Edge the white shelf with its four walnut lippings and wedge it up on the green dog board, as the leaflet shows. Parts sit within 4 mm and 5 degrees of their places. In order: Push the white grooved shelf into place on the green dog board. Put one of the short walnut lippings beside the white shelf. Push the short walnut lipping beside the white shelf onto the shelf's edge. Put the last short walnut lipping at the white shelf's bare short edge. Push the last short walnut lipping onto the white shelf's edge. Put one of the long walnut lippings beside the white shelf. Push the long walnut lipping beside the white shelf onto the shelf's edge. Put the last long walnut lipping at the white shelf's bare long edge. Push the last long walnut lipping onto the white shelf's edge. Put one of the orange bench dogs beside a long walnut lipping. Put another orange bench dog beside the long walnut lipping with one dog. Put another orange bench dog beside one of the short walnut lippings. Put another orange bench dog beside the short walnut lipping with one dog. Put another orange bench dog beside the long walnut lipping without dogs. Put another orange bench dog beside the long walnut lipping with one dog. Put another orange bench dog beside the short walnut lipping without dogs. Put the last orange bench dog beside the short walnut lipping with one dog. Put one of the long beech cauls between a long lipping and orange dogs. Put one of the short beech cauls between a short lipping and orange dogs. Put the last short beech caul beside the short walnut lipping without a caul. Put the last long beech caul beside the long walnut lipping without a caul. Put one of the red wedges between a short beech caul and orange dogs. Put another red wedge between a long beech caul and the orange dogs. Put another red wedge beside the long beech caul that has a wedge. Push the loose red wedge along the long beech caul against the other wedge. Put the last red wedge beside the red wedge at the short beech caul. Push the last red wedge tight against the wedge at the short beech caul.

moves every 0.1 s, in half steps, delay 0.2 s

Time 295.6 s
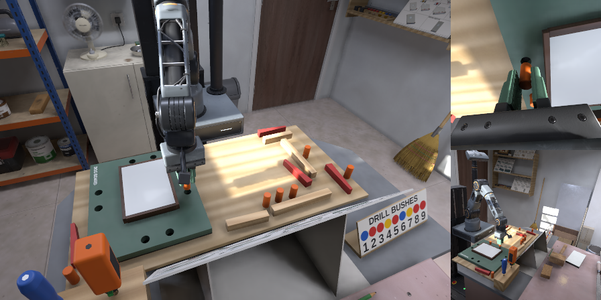C539 R477621368500600500406500465018e469516433

R500520500
R500516500
R500516500
R500520500
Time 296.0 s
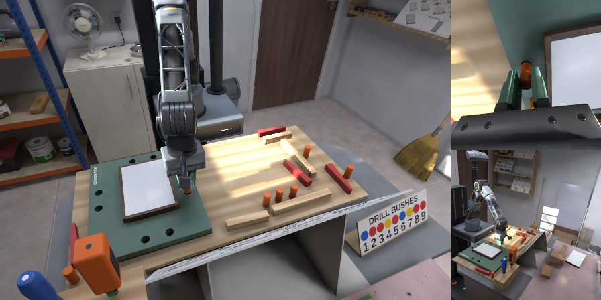C539 R477624368500600500406500465018e469517431

R500520500
R500518500500500500515
R500510500500500500506
hold
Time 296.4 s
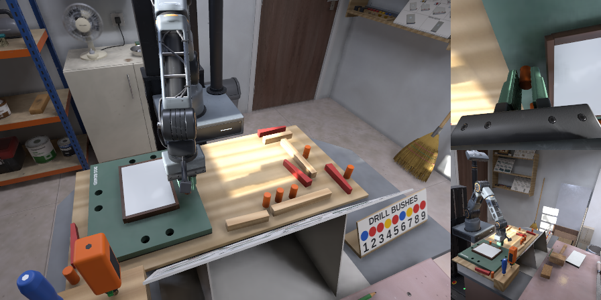C539 R477628368500600500406500465018e470518429

hold
hold
hold
hold
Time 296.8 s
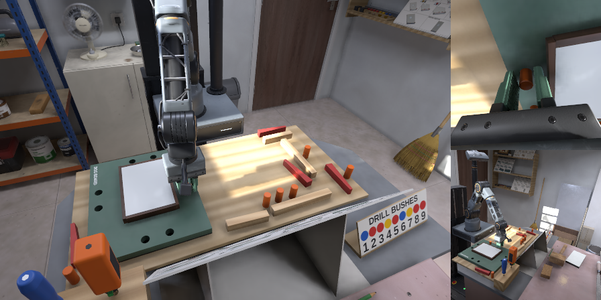C539 R477630368500600500406500465026e470519428

hold
R500484500
R502466500
R506454500
R516454500
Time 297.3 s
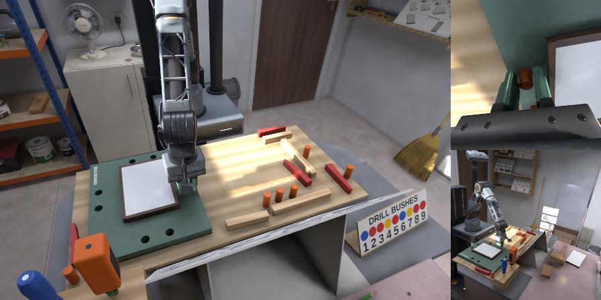C539 R477629368500600500406500465024e470519428

R546462499
R576472501500498500506
R603484502
R615492501
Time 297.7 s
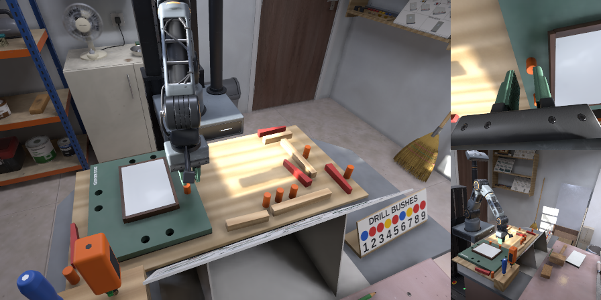C539 R481619368500600500406500465024e470516434

R622498500
R624500501
R623502503
R624502501
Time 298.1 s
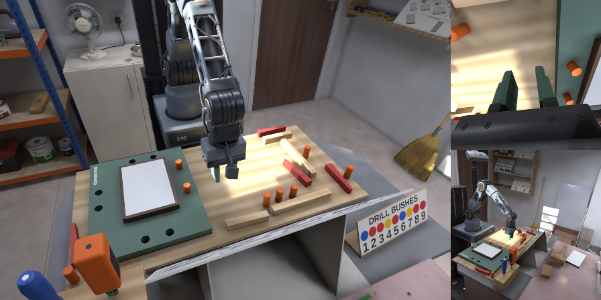C539 R504617368499600499407499464030e479517433

R622504500
R620506500
R607514501
R588524502
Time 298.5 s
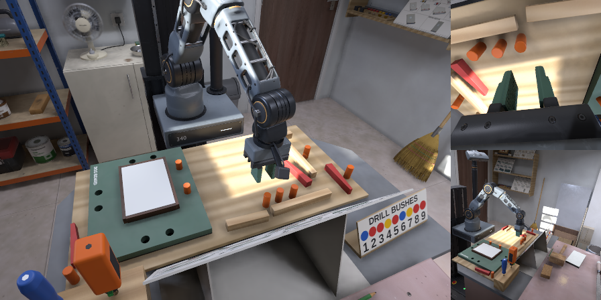C539 R533617368499600499407499464030e493525429

R558530500
R529530499
R509518498
hold
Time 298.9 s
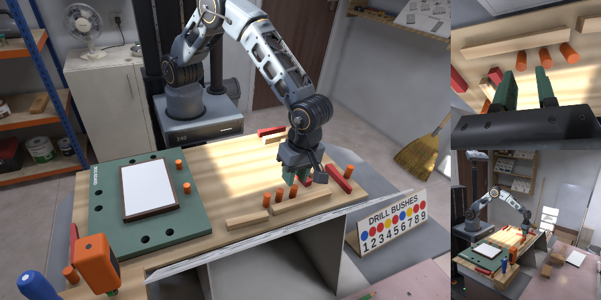C539 R549622368499600499407499465030e501531426

hold
hold
R500518500
R500532500
